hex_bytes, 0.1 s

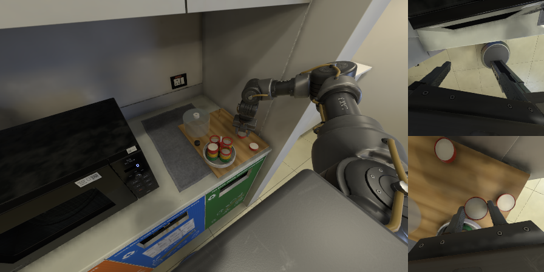R 212 575 578, 9 97 23, 93 0 -38, 51. L -439 264 0, 0 100 0, 98 0 21, 110. Base. Head -32 46. Camera 1585, 0 72 69, 100 0 0

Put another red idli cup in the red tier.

7867A673F800800800906800800800800800800000800800800800800
